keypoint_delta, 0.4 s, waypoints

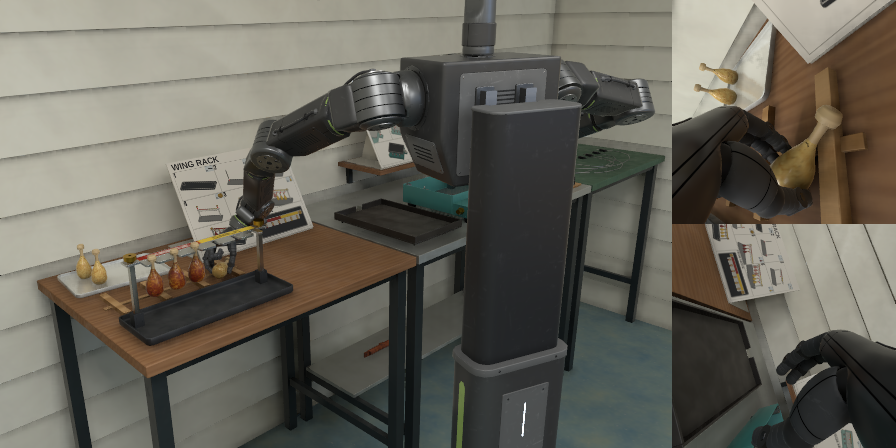R 396 473 1848, -20 82 54, -90 -37 23, 50, tips 12 8 105, 20 71 105, 5 70 105, -8 34 55, -18 33 50. L -320 652 1581, -6 94 -34, 98 0 -18, 32, tips 14 -18 106, 19 -62 106, 3 -62 107, -8 -34 56, -17 -33 50. Base. Camera 1534, -1 32 95, 100 2 0

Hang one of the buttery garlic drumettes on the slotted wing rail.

R500500500496499501504502499t500500500i500500500m500500500r500500499l500500500 L499475500486501503514501498t499485497i500504500m500507498r500500499l500500500 B500500500
